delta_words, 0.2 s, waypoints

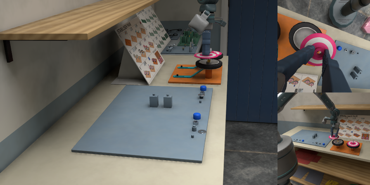R 285 388 1554, -5 99 -13, -21 -14 -97, 28. Base. Camera 536, -2 34 94, 100 5 0

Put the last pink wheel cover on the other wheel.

R right 18 down 5 away 36 tipaway 0 close 28 B500500500
